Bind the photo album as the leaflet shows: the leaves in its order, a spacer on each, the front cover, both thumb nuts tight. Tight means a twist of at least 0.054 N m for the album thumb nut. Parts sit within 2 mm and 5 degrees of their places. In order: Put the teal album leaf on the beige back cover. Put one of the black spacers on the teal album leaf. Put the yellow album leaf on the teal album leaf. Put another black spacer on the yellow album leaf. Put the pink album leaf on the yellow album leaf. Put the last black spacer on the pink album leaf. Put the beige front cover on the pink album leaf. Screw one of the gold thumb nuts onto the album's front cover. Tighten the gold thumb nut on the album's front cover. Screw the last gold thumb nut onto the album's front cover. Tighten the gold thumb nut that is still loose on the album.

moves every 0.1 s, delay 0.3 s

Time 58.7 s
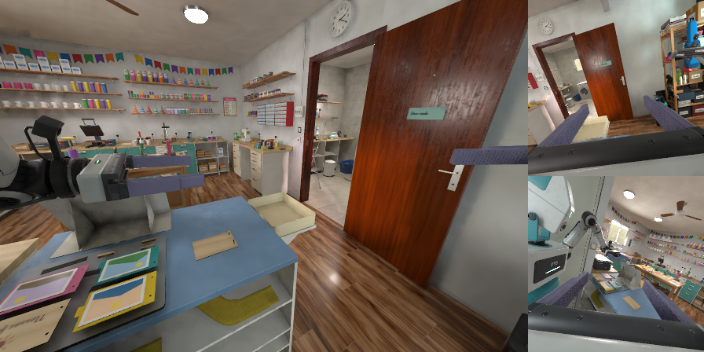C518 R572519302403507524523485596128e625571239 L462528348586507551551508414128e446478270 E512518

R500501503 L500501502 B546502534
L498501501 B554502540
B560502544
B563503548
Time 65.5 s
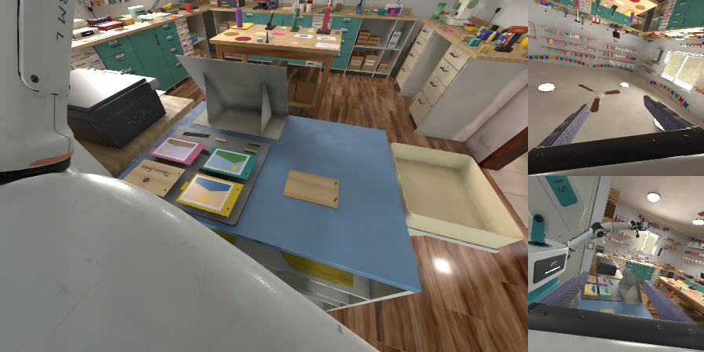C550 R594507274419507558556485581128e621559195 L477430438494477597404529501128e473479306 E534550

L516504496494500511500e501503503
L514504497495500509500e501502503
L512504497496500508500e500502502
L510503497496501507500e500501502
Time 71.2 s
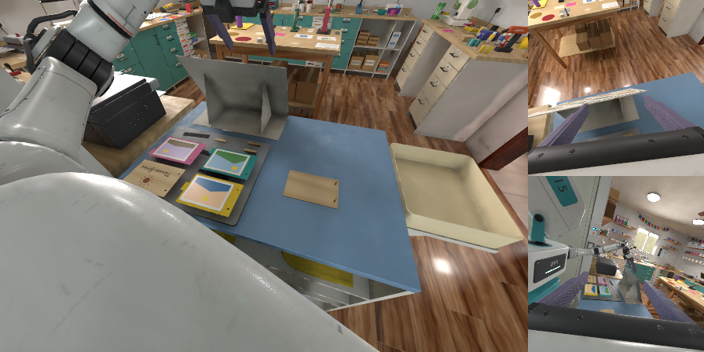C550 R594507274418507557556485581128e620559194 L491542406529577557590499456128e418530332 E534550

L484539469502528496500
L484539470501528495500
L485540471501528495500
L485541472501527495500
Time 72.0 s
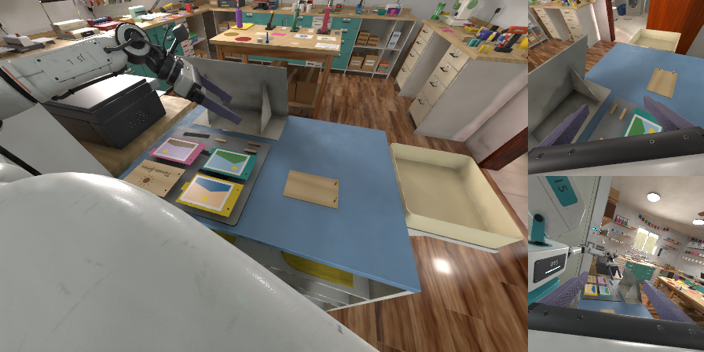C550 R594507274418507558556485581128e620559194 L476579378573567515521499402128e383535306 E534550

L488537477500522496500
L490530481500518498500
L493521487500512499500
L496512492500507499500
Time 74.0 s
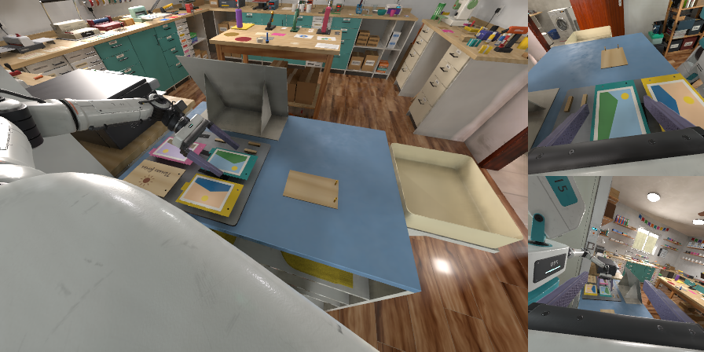C550 R594507274418507558556485581128e620559194 L471610361576560475469500405128e390543314 E534550

hold
hold
hold
L500500500500500500492
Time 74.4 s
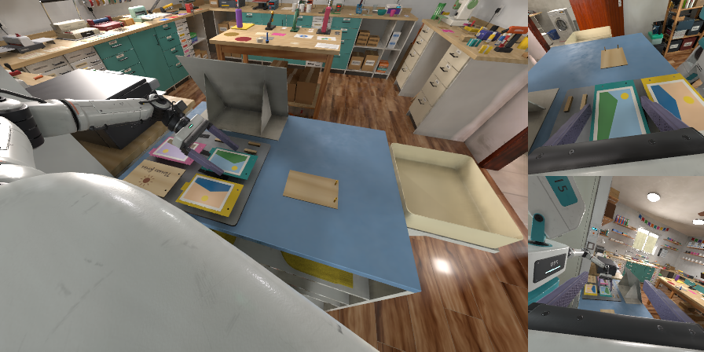C550 R594507274418507558556485581128e620559194 L471610361576560475469500405115e390543314 E534550

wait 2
L501492500
L504485499
L517484494
L532486489
L545490485
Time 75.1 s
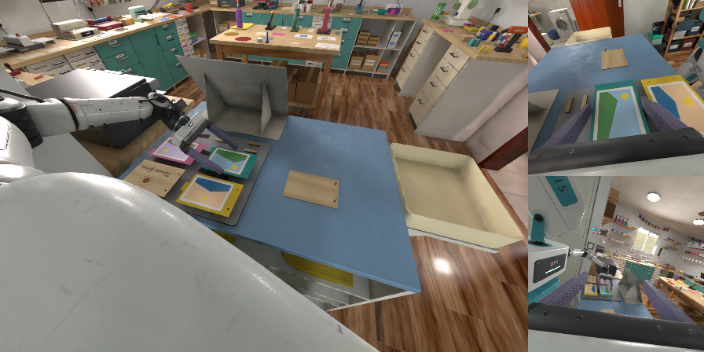C550 R594507274418507558556485581128e621559194 L472608361576560475469500405115e390543313 E534550

L551493483
L553496482
L553499482500499499500e516506515
L553503482
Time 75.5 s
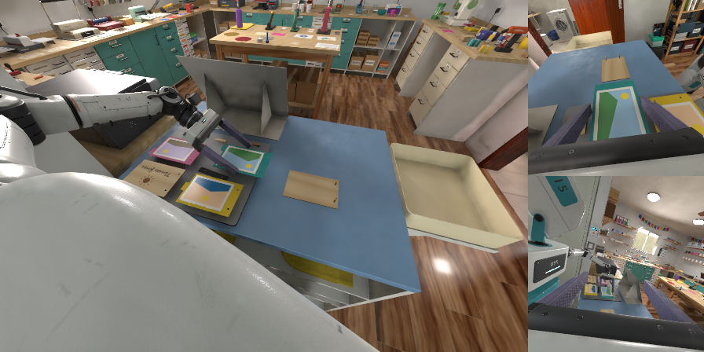C550 R594507274418507558556485581128e620559194 L487603355576560475469500405115e390543314 E534550

L553505483
L549509484
L543509486
L531507489
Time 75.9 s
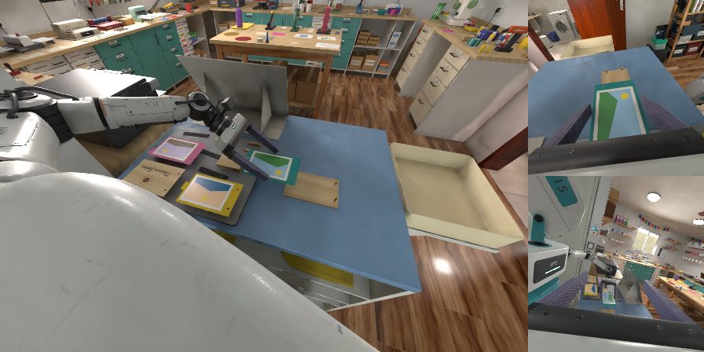C550 R594507274418507558556485581128e621559195 L513603346577560476470500405115e400547322 E534550

L520505493
L510502497
hold
L500500500
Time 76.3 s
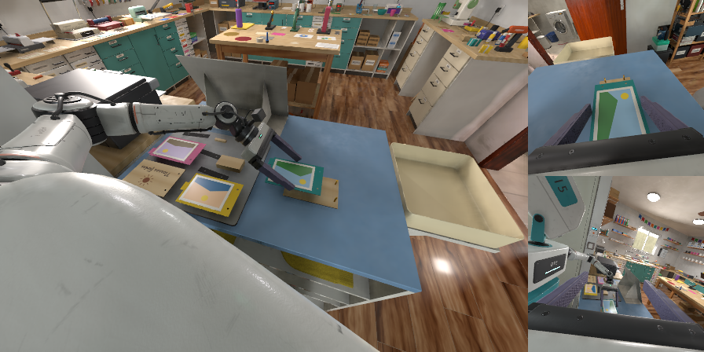C550 R594507274418507558556485581128e620559194 L527606341577559476470500405115e408550327 E534550

hold
L501500500
L505501498
L512502496
L519504494
L522505493499500500500
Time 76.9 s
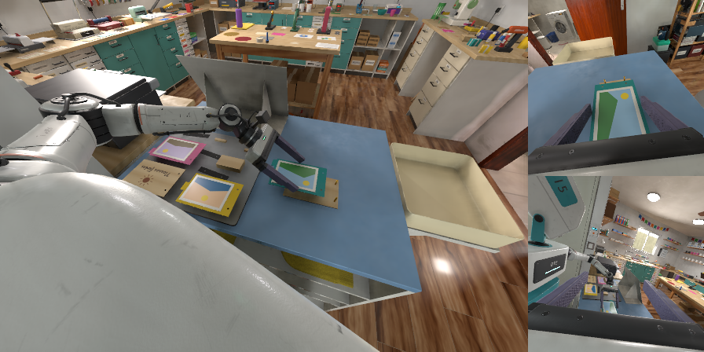C550 R594507274418507558556485581128e621559194 L529607341577559476470500405115e410551328 E534550

L520505493
L515504495
L508505497
L502506500
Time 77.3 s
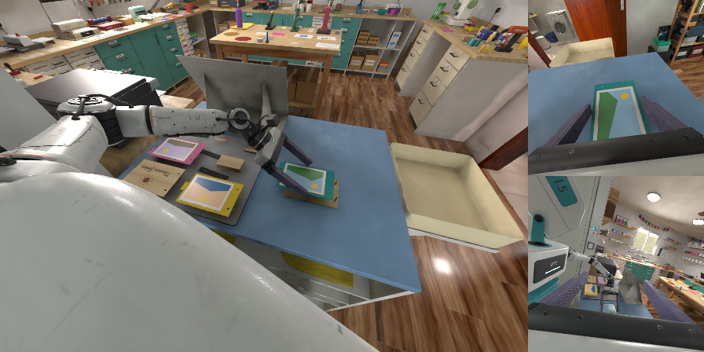C550 R594507274419507558556485581128e621559194 L537609338577559475470499405115e417553330 E534550

L500505501
hold
L499500500
L499500499
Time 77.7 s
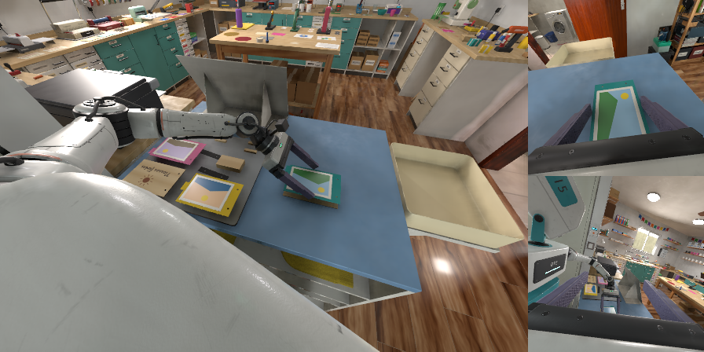C550 R594507274419507558556485581128e621559194 L540611337577559475470499405115e419554331 E534550

hold
L501501499e502496502
L501503500e503498502
L500505501
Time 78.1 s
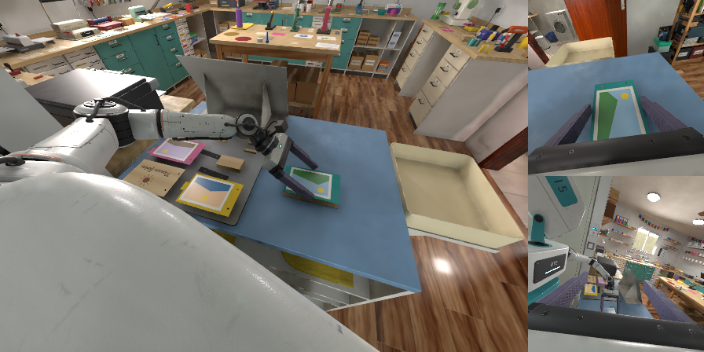C550 R594507274419507558556485581128e621559194 L540611337577559475470499405115e418555331 E534550

L499505501
L499503500
L500502499
L501503499
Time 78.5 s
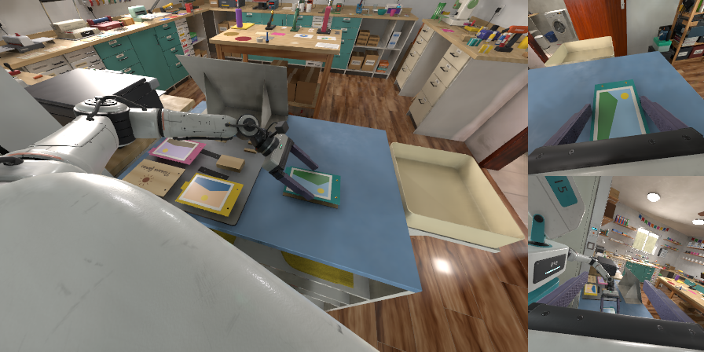C550 R594507274419507558556485581128e621559195 L540612337577559475470499405115e419554331 E534550

L501506499
L500508501
L499505501
hold
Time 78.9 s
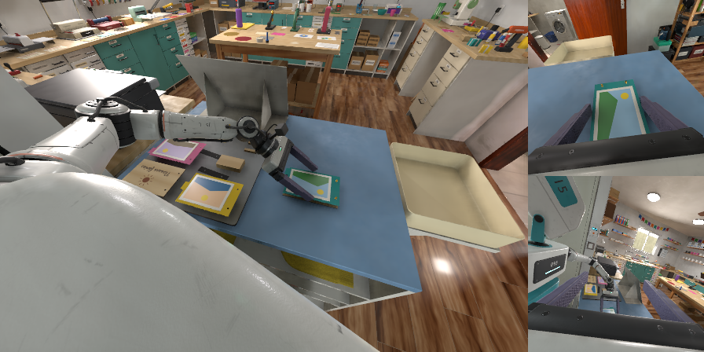C550 R594507274418507558556485581128e621559195 L540614337577559475470499405115e419555331 E534550

hold
hold
L500500500500500500515
L500500500500500500511
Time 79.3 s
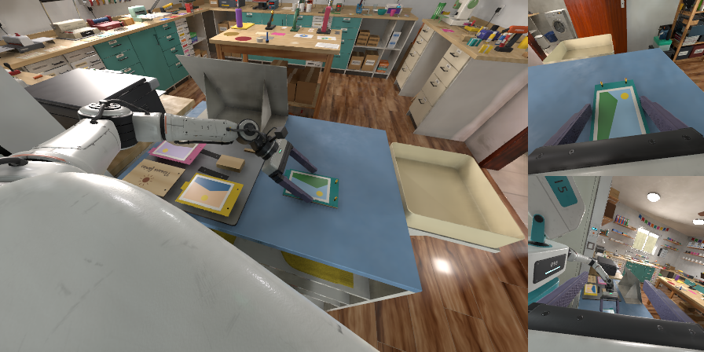C550 R594507274418507558556485581128e621559195 L540616337577559475470499405115e419556331 E534550

hold
hold
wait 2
L500496500
L500489500
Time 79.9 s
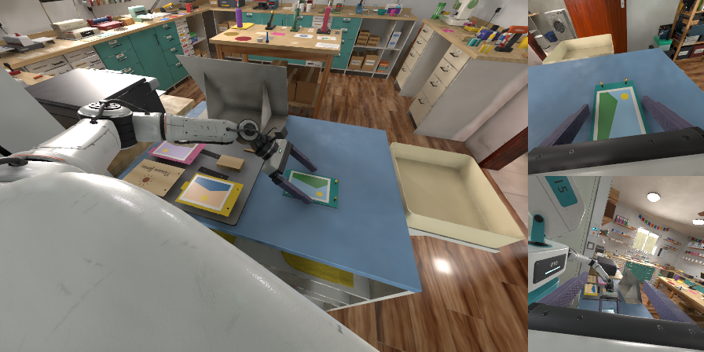C550 R594507274418507558556485581128e621559195 L540616337577559475470499405126e419556331 E534550

L498480501
L495472503500498500500
L485472509500493500500
L469480518500487501500
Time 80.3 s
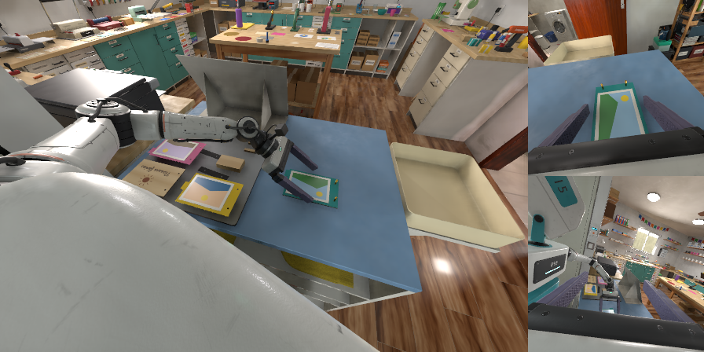C550 R594507274418507558556485581128e621559195 L540611337577559475470499405126e418554331 E534550

L458488525500482500500
L453491528500480500500
L452493528500479500500
L452493529500479500500
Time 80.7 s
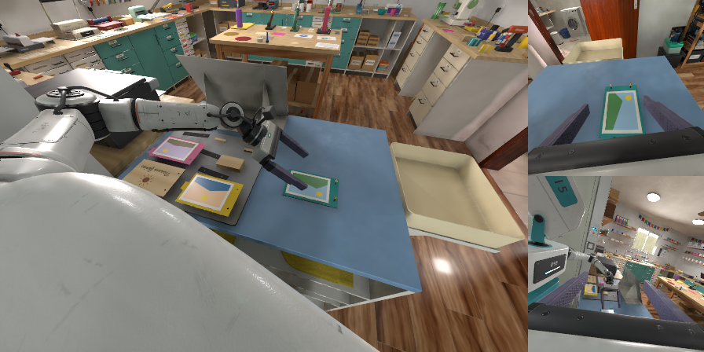C550 R594507274418507558556485581128e621559195 L528602345580560490488500401126e405546326 E534550

L451495529500479500500
L450496529500479500500
L450497529499479501500
L450498530500479501500
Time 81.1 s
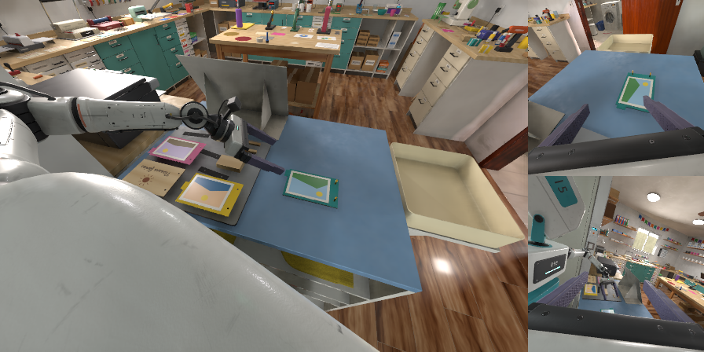C550 R594507274418507557556485581128e621559195 L509599356579560513516500401126e392541316 E534550

L449499531500478500500
L449500530500478500500
L449501530500478501500e489495481
L449502531500478501500e491501484
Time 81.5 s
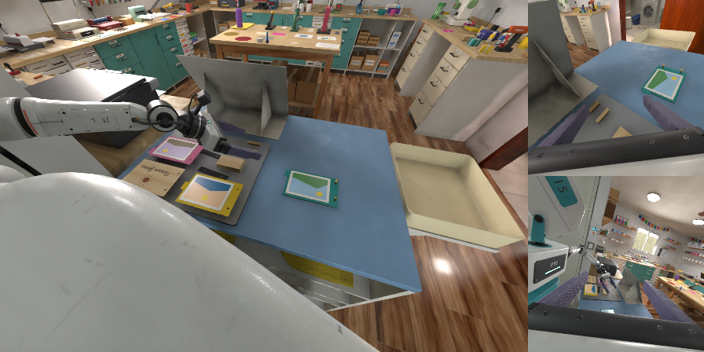C550 R594507274418507558556485581128e621559195 L484598371569560540551500414126e380535301 E534550

L448502532500478500500
L447504531500477500500
L448506530500477501500
L448507530500478501500
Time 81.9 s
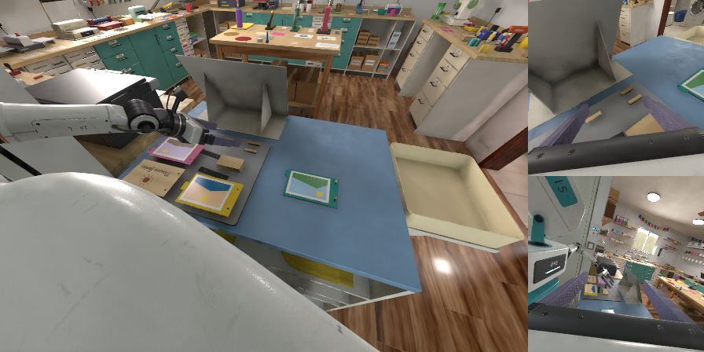C550 R594507274418507558556485581128e621559194 L462599384552560561576500435126e376534294 E534550

L451507529500479500500
L455506527500480500500
L464505521500484500500
L475504514500489500500
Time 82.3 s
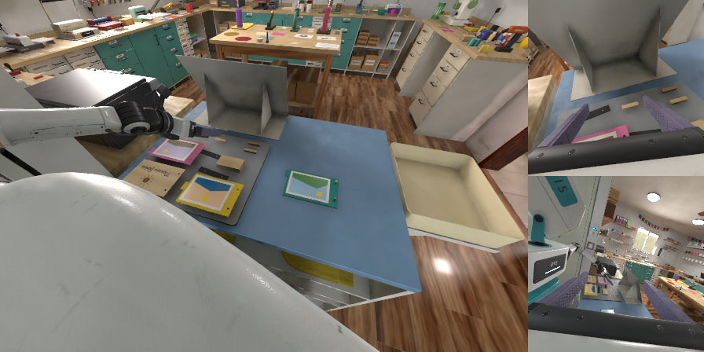C550 R594507274419507558556485581128e621559194 L440602398529561574593500463126e376535293 E534550

L485502508500493501500
hold
L499500501
hold
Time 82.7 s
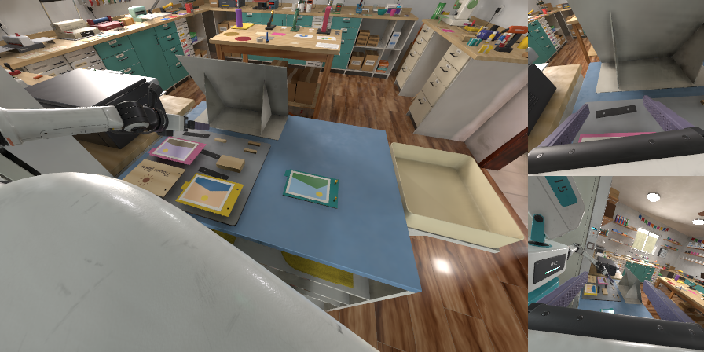C550 R594507274419507558556485581128e621559194 L428603404516561578598500480126e376536294 E534550

hold
L501508502
L502516505
L503520507
L503520507
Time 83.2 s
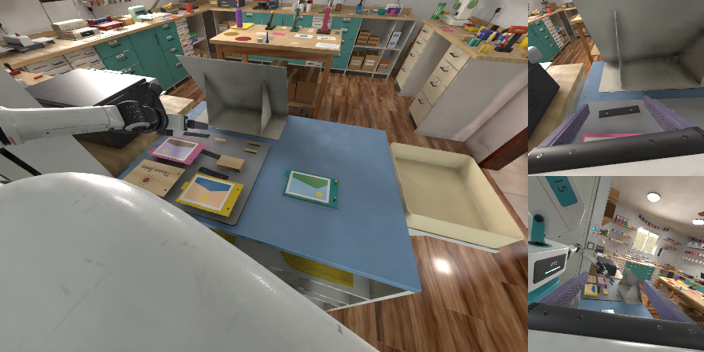C550 R594507274419507558556485581128e621559194 L427604405515561578598501481126e377536295 E534550

L501518506
L501514505
L500508502
L500503500
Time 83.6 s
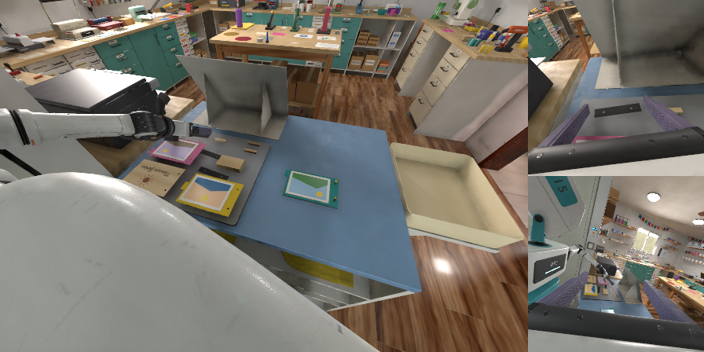C550 R594507274419507558556485581128e621559194 L429612408515561578598501481126e379537300 E534550

hold
hold
L500501500500500500483
hold
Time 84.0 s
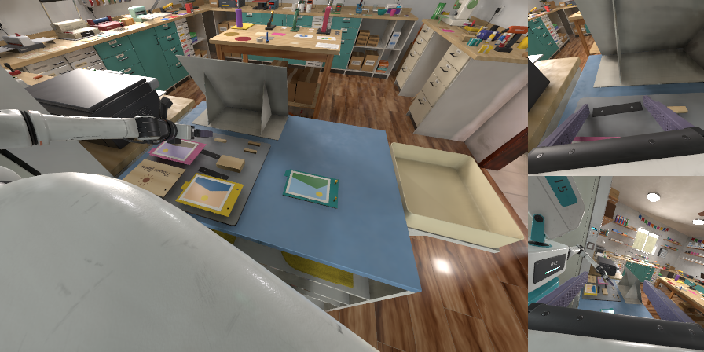C550 R594507274419507558556485581128e621559195 L429615409515561578598500481126e381538302 E534550

hold
hold
hold
hold
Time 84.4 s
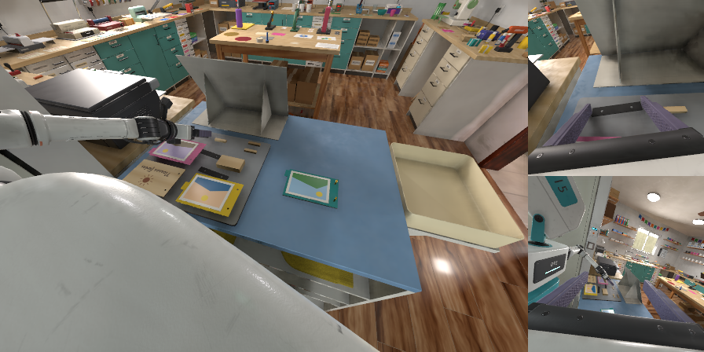C550 R594507274419507558556485581128e621559195 L429615409515561578598500481115e381538302 E534550

L500494500
L500485500
L504477499500501500500
L509474495500504500500
L525480486500510500500
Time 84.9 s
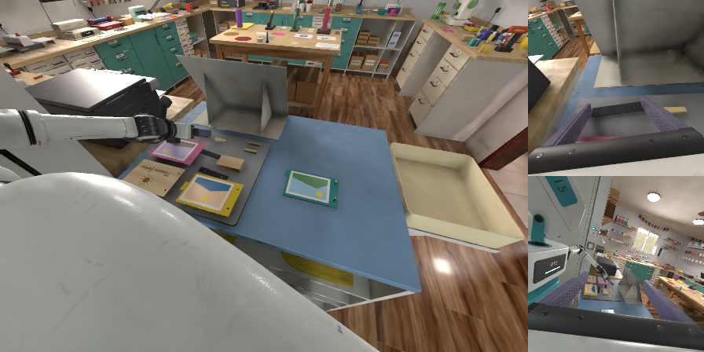C550 R594507274418507558556485581128e621559194 L429612409515561578598500481115e380538301 E534550

L539488477500515500500
L548492472500519499500
L550494470500520499500e498499497
L551495470500520500500e500501500
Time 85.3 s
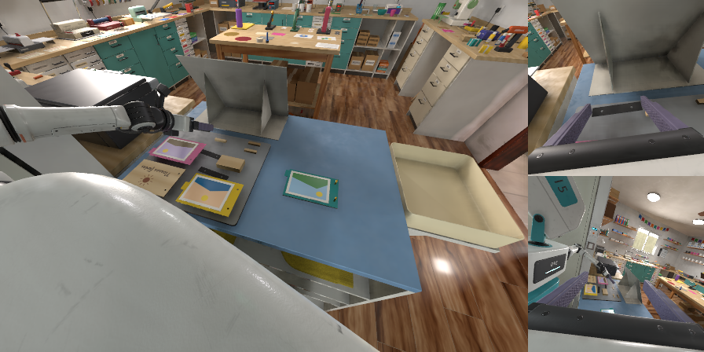C550 R594507274418507558556485581128e621559195 L436604404523561576596501471115e378536298 E534550

L552495469500521500500
L552496469499521500500
L551498469499520500500
L551498469500520499500
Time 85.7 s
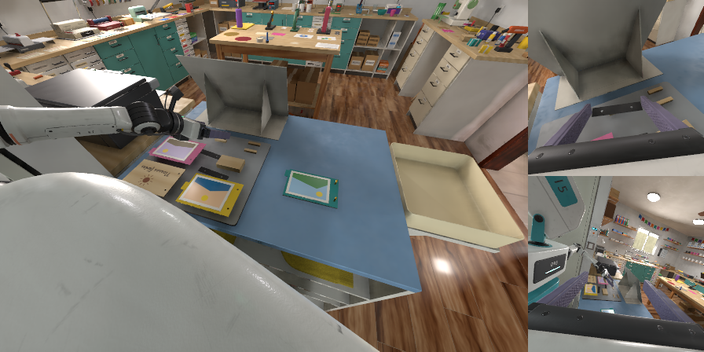C550 R594507274418507558556485581128e621559194 L461601389547561564581501441115e378536297 E534550

L551499469500521499500
L551500470500521500500
L551501470500520500500
L550502469500520500500
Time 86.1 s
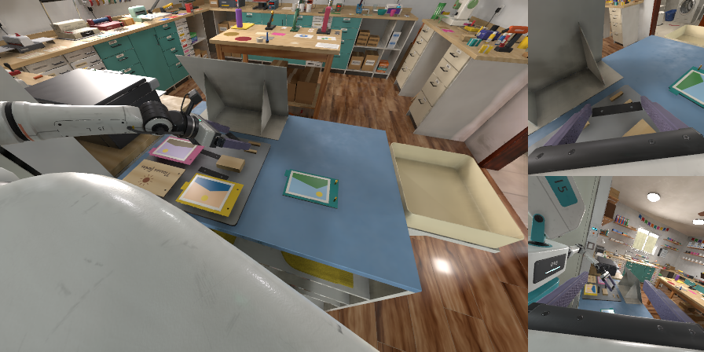C550 R594507274418507558556485581128e621559194 L480600377562561549562500422115e380536301 E534550

L550502469500520500500
L550503470500520500500
L549505470500520500500e528507528
L549505470500519500500
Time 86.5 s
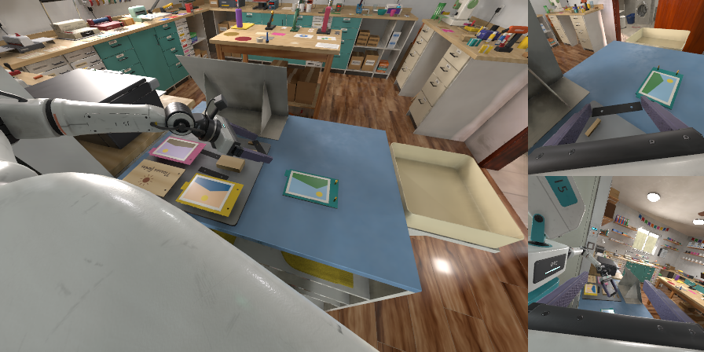C550 R594507274419507558556485581128e621559195 L502600363574561528536500407115e387539310 E534550

L549505471500519500500
L548507471500519500500
L547507472500519500500
L543507473500517500500
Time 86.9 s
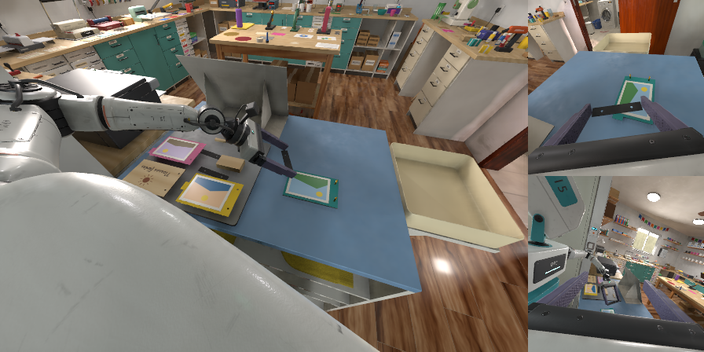C550 R594507274419507558556485581128e621559194 L524602350579561505506500400115e399543322 E534550

L538506476500515500500
L528504483501511500500
L518503489501507500500
L508502495500503499500
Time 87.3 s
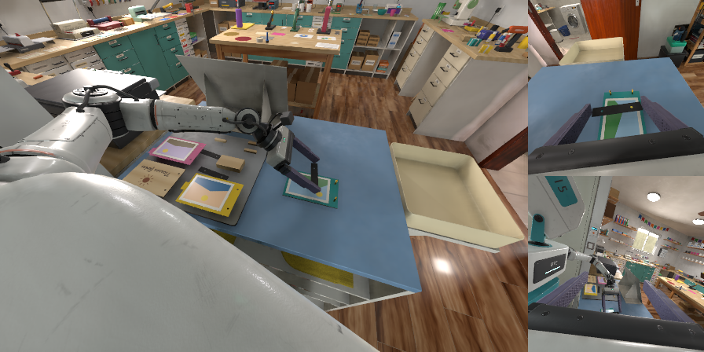C550 R594507274419507558556485581128e620559194 L544606337577561483479499402115e418549332 E534550

hold
hold
hold
L504501499e505496502
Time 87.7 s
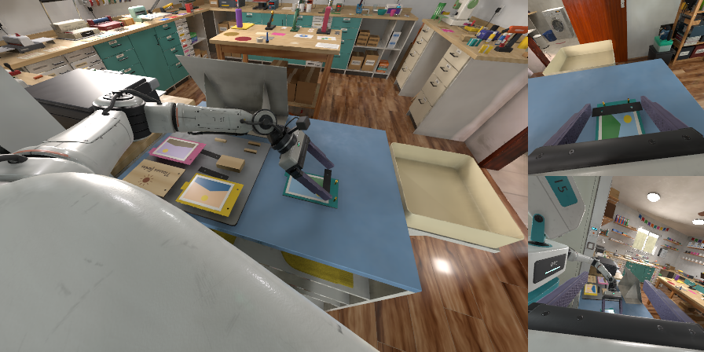C550 R594507274419507558556485581128e621559194 L551607333576561476470500405115e427552334 E534550

L509502498
L514503496
L517504495
L515504496500500500500
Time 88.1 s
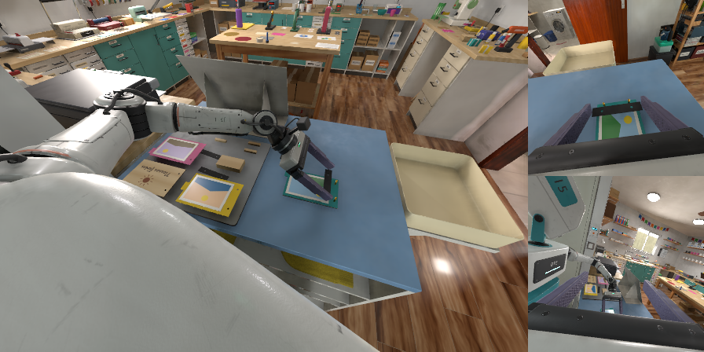C550 R594507274418507558556485581128e621559194 L552607333576561476470500405115e428552335 E534550

L511503497
L506505499
L501507500
L500505500
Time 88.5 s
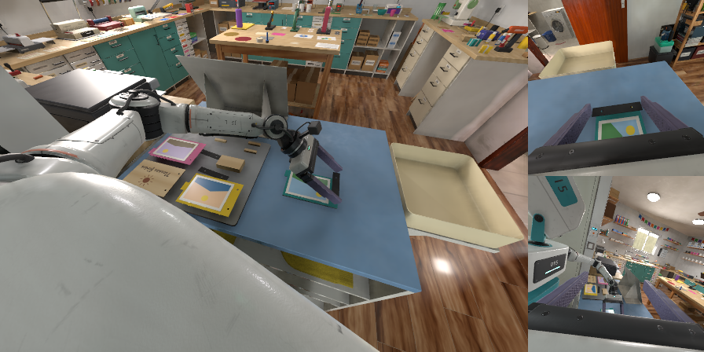C550 R594507274418507558556485581128e620559194 L558609331576561476469500405115e434553336 E534550

L500502501
L500500500
L499501499
L500501499
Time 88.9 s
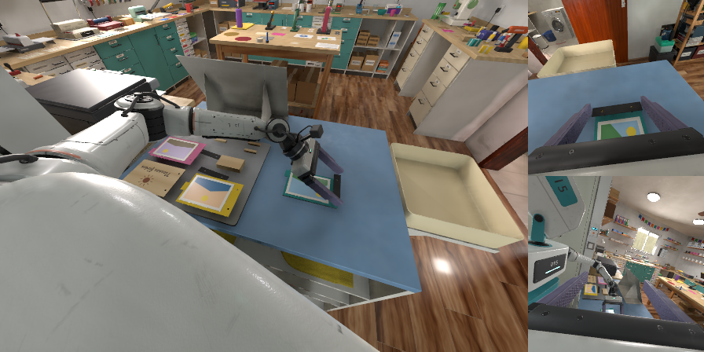C550 R594507274419507558556485581128e621559194 L559611331576561476470500405115e436554336 E534550

L501501499
L501503500
L500506501
L499505501
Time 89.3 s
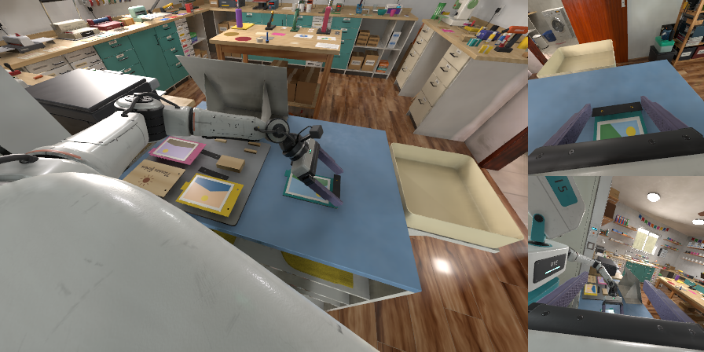C550 R594507274419507558556485581128e621559194 L559611331576561476470500405115e435554336 E534550

L498502500
L500501499
L501503499
L501506500
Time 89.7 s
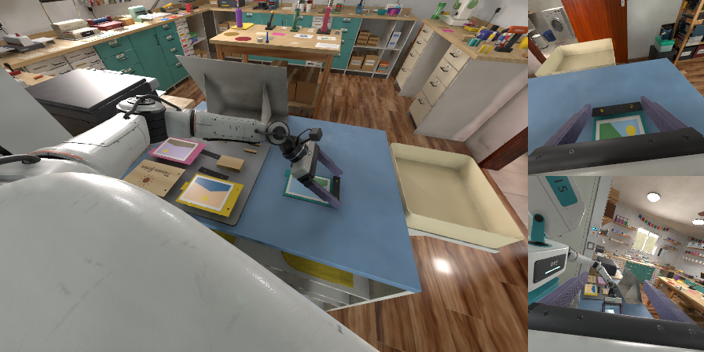C550 R594507274419507558556485581128e621559194 L559613331576561476470500405115e436555335 E534550

L500509501
L499510501500500501500
hold
L499510501
